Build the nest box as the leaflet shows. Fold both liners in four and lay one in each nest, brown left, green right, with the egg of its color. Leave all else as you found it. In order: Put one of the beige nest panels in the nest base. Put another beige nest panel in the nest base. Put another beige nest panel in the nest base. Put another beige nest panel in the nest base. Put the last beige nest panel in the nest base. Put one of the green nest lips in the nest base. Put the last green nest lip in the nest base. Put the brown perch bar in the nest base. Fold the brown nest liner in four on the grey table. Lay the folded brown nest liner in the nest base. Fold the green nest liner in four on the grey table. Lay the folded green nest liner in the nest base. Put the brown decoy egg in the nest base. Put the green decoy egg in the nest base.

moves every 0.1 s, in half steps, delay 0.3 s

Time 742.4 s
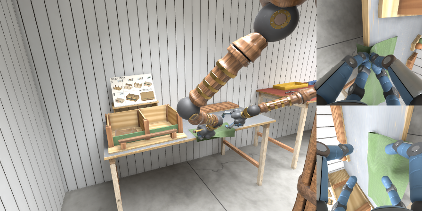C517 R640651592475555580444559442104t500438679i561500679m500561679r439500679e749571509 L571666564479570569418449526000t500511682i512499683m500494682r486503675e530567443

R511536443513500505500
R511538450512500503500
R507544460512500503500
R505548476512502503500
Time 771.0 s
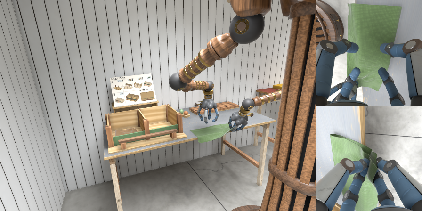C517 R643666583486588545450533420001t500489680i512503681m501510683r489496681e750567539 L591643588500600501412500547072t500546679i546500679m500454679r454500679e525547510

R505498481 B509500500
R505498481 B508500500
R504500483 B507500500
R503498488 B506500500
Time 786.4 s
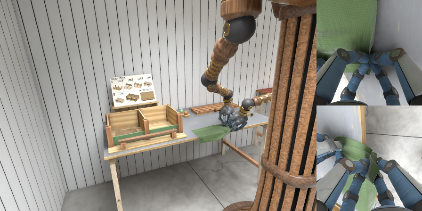C517 R643665584486588545450533420001t500489680i512503681m501510683r489496681e750567545 L640669612500600500424500565006t500514674i513501673m500489672r487503674e580552540

R492476497497500499500 L491470495500496500500
R488470498 L487466495500496500500
R486466497 L482462494500494500500
R483462496499500498500 L480462493499494498500
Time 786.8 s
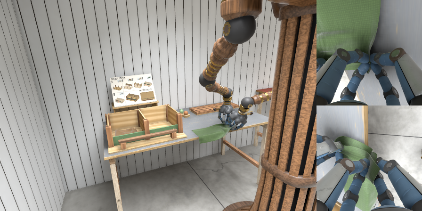C517 R642662583487589545450533420001t500489680i512503681m501510683r489496681e750566546 L639665612500600500422500563006t500514674i513501673m500489672r487503674e577551540

R479458496 L477458492499494498500
R476454495e487500510 L473456492500492500500
R474452494498500501500e484502509 L468454492498492501500e461484501
R473452492e481502510 L468452492498492501500e461482501
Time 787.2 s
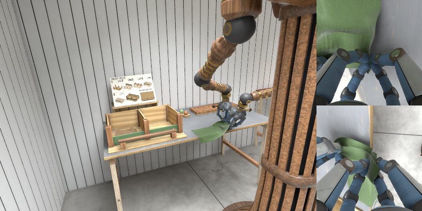C517 R639654583487589544450532419001t500489680i512503681m501510683r489496681e749565548 L635657611500600500420500559006t500514674i513501673m500489672r487503673e568550540

R472452495499500498500e479504511 L466452492500492500500e461486499
R471450493 L468452492500492500500
R471450493 L466452492498492501500
R471448493500500500500 L466450492498492501500
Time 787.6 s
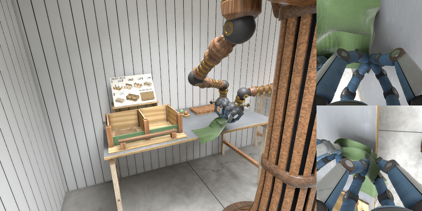C517 R634644582487589543450531419001t500489680i512503681m501510683r489496681e746565550 L629647610500600501416500554006t500514674i513501673m500489672r487503673e558548539

R469448494498500501500 L468448492499494498500
R469446494 L468448492499496498500
R471446493499500498500 L466446491498496501500
R470444491 L467444490e468474501
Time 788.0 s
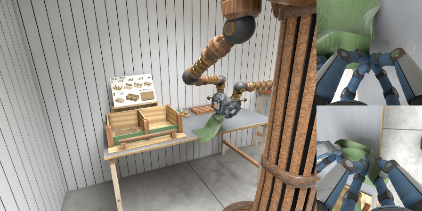C517 R627633581487590542451531419001t500489680i512503681m501510683r489496681e741566553 L621636609500600501413500549006t500514674i513501673m500489672r487503673e549545538

R468444492497500499500 L468442492
R468442492e460506513 L468442492
R468442492 L468442492
R470442491500500500500 L468440492
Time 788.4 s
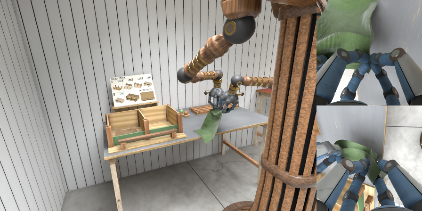C517 R621621580488590541451530418001t500489680i512503681m501510683r489496681e734566557 L614624608500600501412500547006t500514674i513501673m500489672r487503673e540542536

R471442493 L471440493
R474446494499500498500 L474446494
R484466494 L482466494
R496488495500500500500
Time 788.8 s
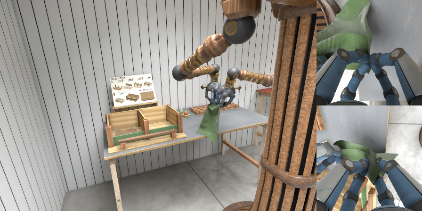C517 R614609579488591540451529418001t500489680i512503681m501510683r489496681e725567560 L608612606500600500412500547006t500514674i513501673m500489672r487503673e532537535

R502500499
hold
hold
hold
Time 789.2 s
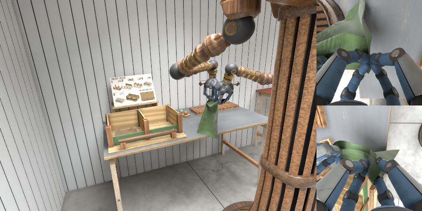C517 R611603578489591539451529418001t500489680i512503681m501510683r489496681e719566563 L604606605500600500412500547006t500514674i513501673m500489672r487503673e529534534

hold
L502498499
hold
hold
hold
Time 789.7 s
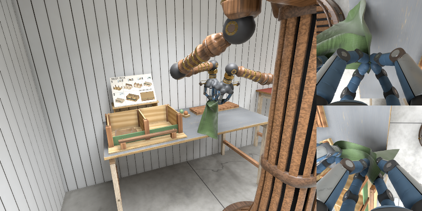C517 R612603578488591539451529418001t500489680i512503681m501510683r489496681e719566563 L605606605500600500412500547006t500514674i513501673m500489672r487503673e529534534

hold
R491472495 L490474496e490484502
R482446494 L480446493e479472502
R480436493e463476531 L476434495e479470502
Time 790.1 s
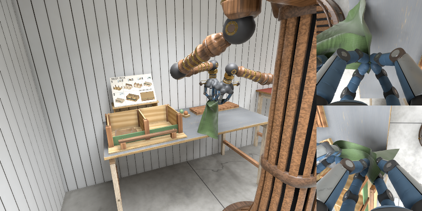C517 R612603578488591539451529418001t500489680i512503681m501510683r489496681e719566563 L605606606500600500412500547006t500514674i513501673m500489672r487503673e529534534

R482438493e470450552 L480436493e484472503
R483436496e472426568 L483434496e484470504
R486438497e474416572 L485436495e487470505
R486436497e477412568 L485436495
